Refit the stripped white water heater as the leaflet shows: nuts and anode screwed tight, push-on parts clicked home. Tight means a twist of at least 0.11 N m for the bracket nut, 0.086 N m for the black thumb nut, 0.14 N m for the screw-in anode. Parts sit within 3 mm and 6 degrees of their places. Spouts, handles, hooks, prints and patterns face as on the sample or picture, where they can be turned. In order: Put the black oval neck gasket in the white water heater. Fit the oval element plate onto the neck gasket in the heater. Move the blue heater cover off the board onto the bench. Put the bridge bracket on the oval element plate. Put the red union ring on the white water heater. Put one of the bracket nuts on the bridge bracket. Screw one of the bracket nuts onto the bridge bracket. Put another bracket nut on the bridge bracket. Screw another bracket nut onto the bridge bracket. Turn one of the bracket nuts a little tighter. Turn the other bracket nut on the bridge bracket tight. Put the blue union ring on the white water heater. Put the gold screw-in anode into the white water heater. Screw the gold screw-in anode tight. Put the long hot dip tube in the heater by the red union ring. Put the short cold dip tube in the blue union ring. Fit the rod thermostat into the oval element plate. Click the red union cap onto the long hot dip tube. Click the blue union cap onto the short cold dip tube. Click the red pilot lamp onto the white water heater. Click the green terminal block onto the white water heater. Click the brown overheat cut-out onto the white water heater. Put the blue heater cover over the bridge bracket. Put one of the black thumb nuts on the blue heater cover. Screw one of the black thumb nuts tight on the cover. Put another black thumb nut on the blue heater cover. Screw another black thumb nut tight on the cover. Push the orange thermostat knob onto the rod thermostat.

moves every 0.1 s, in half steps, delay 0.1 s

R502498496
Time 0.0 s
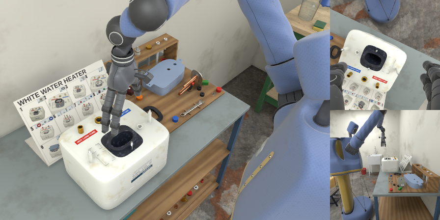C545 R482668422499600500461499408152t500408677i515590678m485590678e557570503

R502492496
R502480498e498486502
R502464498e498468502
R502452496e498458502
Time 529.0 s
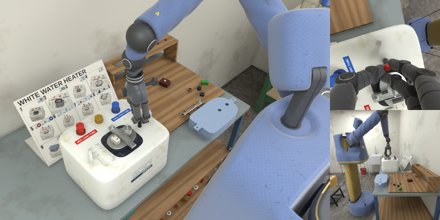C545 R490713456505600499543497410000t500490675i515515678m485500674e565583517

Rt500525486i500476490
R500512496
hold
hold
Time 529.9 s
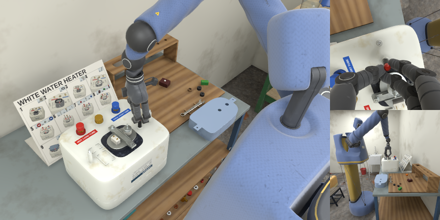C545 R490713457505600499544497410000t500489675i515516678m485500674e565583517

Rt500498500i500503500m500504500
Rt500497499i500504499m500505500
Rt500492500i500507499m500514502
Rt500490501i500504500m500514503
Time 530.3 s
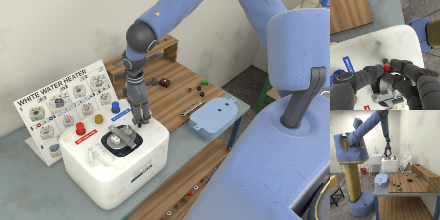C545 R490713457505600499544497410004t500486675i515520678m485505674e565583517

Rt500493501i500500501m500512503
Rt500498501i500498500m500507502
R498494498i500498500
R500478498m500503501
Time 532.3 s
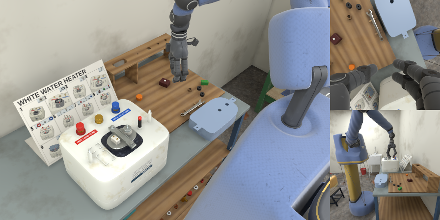C545 R529706515502600498527498404031t500472677i515526678m485526678e628587530

R553544577504510500500e559546512
R551548575504508500500e555548513
R551550575502508502500e553546509
R551552575502508502500e551544507
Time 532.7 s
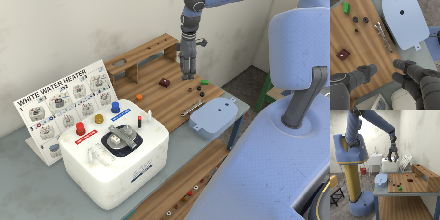C545 R542718534501600499520498402031t500472677i515526678m485526678e644599533

R553552573502508500500e547546507
R551552573502508500500e540544505
R549552575504508502500e538542504
R551552573504508502500e536544504
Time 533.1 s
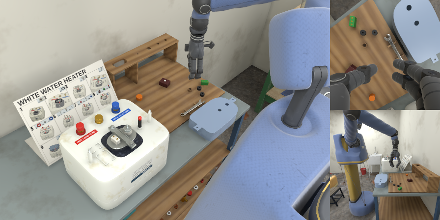C545 R552728549501600499515498401031t500472677i515526678m485526678e651606534

R551554573502508500500e537558508
R551552573502508500500e537568508
R551552573502508502500e532556504
R549552573504508502500e526546502
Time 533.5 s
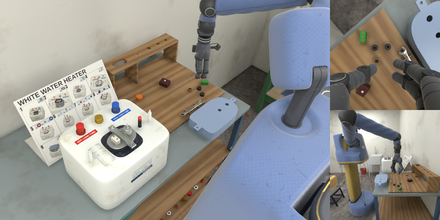C545 R563741566500600499509499400031t500472677i515526678m485526678e659617535

R549550573504508502500e520556505
R546548567502508500500e516554505
R542546559502506500500e510538503
R525538541504504502500
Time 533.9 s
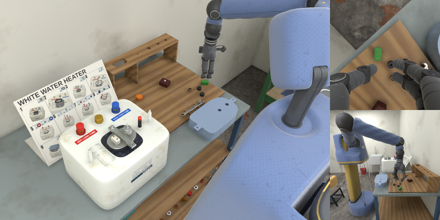C545 R574752582500600499503499400031t500472677i515526678m485526678e664628535

R511530517e502528504
R504514504e498522504
R502502498e498512502
hold
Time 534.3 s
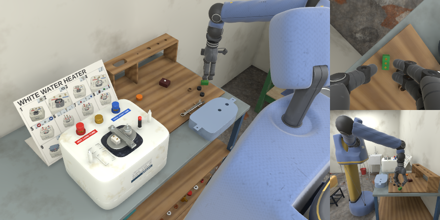C545 R577758586499600501502501400031t500472677i515526678m485526678e665632536

R498496496500500500500
hold
R500500496
R500514496
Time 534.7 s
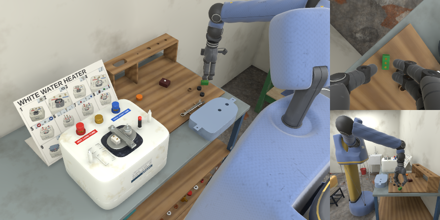C545 R577758586499600500502500400031t500472677i515526678m485526678e665632536

R500528494
R500532494e492528507
R500530496500500500500e494536506
R502528496e498530504
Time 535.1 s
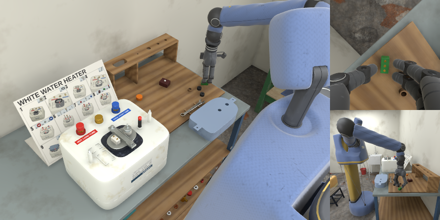C545 R577766586500600500502500400031t500472677i515526678m485526678e664637537

R500522496
R500510498
R500500498
hold
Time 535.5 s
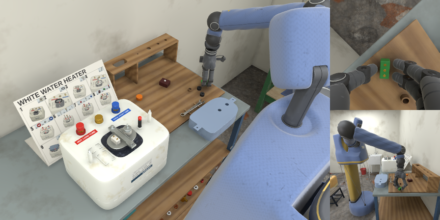C545 R577769586500600500502500400031t500472677i515526678m485526678e664639537

Rt500504500i500495500m500496500
Rt500505500m500495500
Rt500505500i500495500
Rt500505500i500495500m500495500
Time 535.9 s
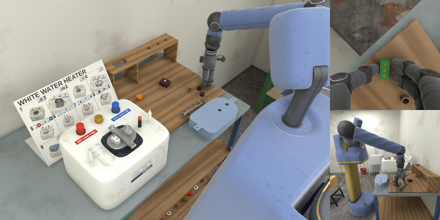C545 R577769586499600500502500400024t500476676i515522678m485523678e664639537

Rt500505500i500495500m500495500
Rt500505500i500495500m500495500
Rt500501500i500499500m500499500
Rt500506497i500495498m500496498
Rt500511495i500491496m500492497
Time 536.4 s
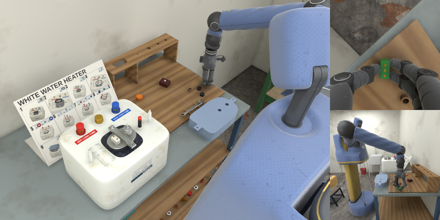C545 R577769586499600500502500400017t500479677i515519679m485519679e664639537

Rt500515494i500488495m500489496
hold
Rm500489496
hold
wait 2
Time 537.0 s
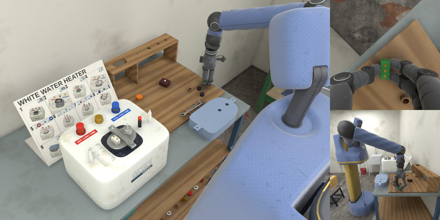C545 R577769586499600500502500400015t500481676i515518678m485519678e664639537

hold
R500494498
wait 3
R500478496
R497460492
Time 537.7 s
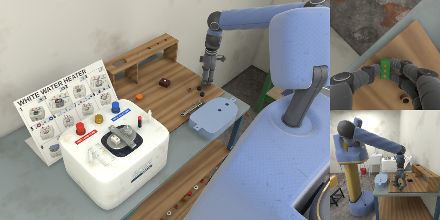C545 R577769586500600500502500400015t500481676i515518678m485519678e664639537

R482448475500496500500
R467448454500494500500
R452448439500492500500
R443446429500490498500e476474506
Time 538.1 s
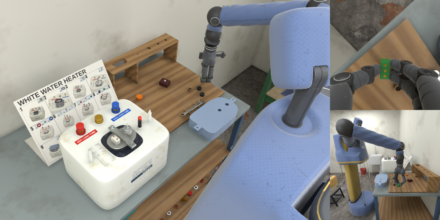C545 R572758579499600501505501400015t500481676i515518678m485519678e665635536

R441446424500488498500e466474508
R441446424498488500500e472474506
R443448423498490500500
R443448423498490500500
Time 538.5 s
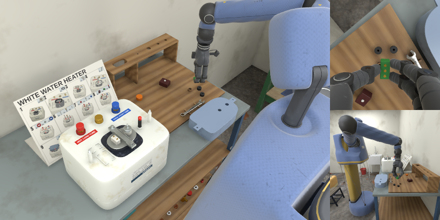C545 R561749566499600501512501401015t500481676i515518678m485519678e660630537

R441448424498490500500
R441448424498490500500e452468507
R441446424498490500500e444440502
R441446424500488500500e446440499
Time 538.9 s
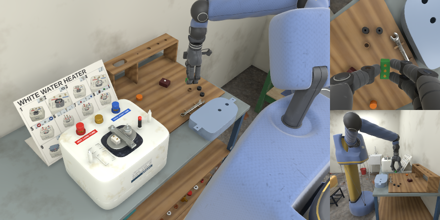C545 R548738549499600501519501402015t500481676i515518678m485519678e652624539

R441446424500488500500e446456499
R443446423498490500500e446464499
R441448426498490500500e442460498
R441448424498490500500e437440490
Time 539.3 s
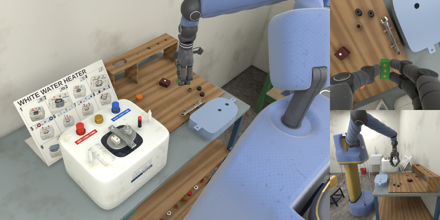C545 R536727533499600501527501404015t500481676i515518678m485519678e639612538

R441448424498490500500e435438486
R441446424498490500500e437448486
R441448422498488500500
R443452423500488500500
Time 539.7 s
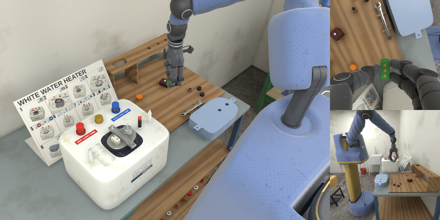C545 R523716517500600500535500406015t500481676i515518678m485519678e625599535

R441454422500488500500
R439458420498488500500e431466482
R437460418498488500500
R437464418500490500500
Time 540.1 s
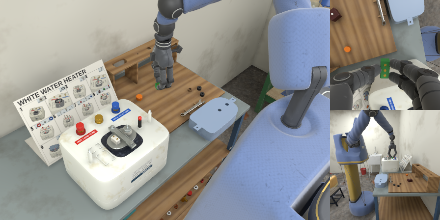C545 R510707501500600500543500410015t500481676i515518678m485518678e609591532

R437470418500490500500e422478479
R436476416498490500500e422478475
R436482416498490500500e418484473
R434488416500490502500e416490473
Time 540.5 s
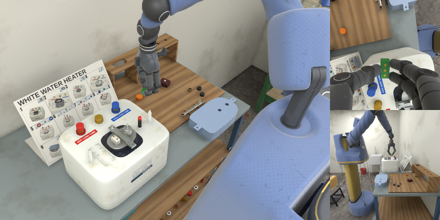C545 R494700481500600500551500414015t500481676i515518678m485518678e586583524

R432494414500490502500e414494471
R434500414498488500500e412498468
R436506412498488500500e412504466
R434510414500488502500e411508464
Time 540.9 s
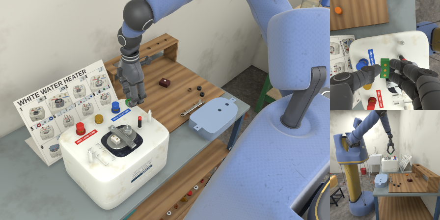C545 R482699465500600500557500418015t500481676i515518678m485518678e570581518

R436516414500490502500e411512462
R436520416498490500500e413514459
R439528418498490500500
R439534420500490502500
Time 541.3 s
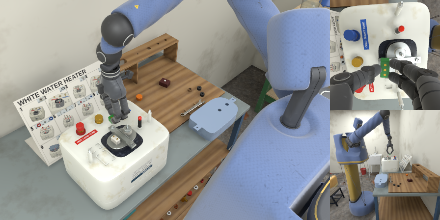C545 R468703447500600500563500423015t500481676i515518678m485518678e550582508

R445538425500490502500
R452536437500492502500
R471536460e457524479
R489532483500498502500
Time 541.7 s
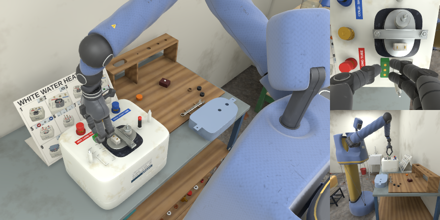C545 R456711432500600500569500427015t500481676i515518678m485518678e532588498

R500518496
R502506498
hold
hold
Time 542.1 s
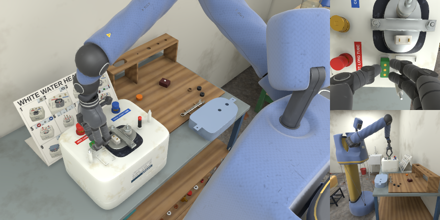C545 R454716430500600500569500428015t500481676i515518678m485518678e529590497

hold
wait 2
R500500498
hold
hold
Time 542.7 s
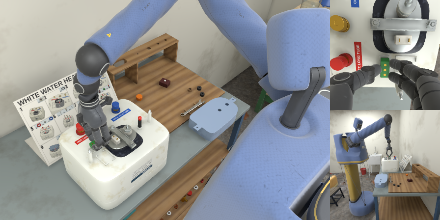C545 R454716430500600500569500428015t500481676i515518678m485518678e529590497

hold
R498500496
R496502496498500498500
R496506498
R496508498498500498500
R498508496
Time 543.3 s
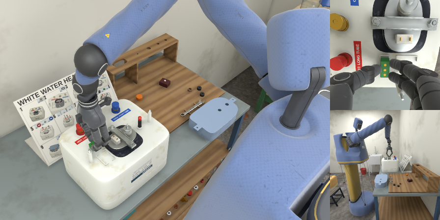C545 R454718430501600499569499428015t500481676i515518678m485518678e529592498

R500508496
R500508496
R500508496
R500498496
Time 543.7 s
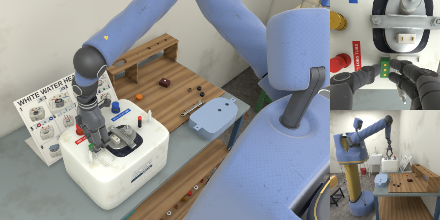C545 R453719430501600499569498428014t500481676i515518678m485518678e528593498

hold
hold
hold
hold
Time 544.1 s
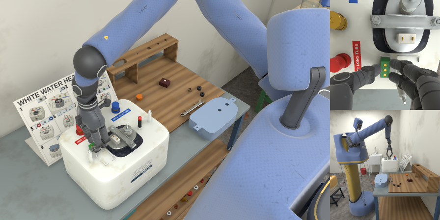C545 R453719430501600499569498428014t500481676i515518678m485518678e528593498

hold
hold
R500500498
hold
hold
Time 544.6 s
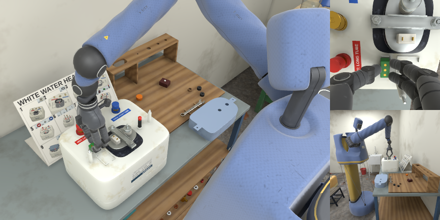C545 R453719430501600499569498428014t500481676i515518678m485518678e528593498

R498500496
hold
R500500494
R502500494
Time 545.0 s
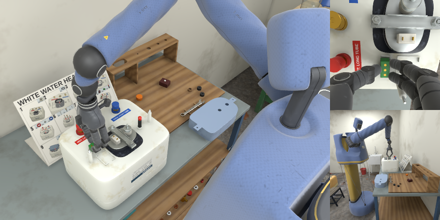C545 R453719430501600499569498428014t500481676i515518678m485518678e528593498

R502500496
R502500498
hold
R500500500
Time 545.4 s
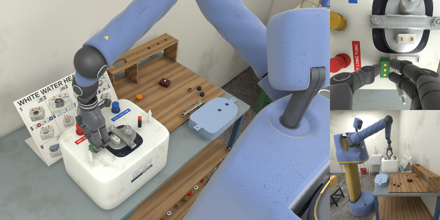C545 R454719430501600499569498428014t500481676i515518678m485518678e528593498

R498498500
R496498498
R496498496
R498498494
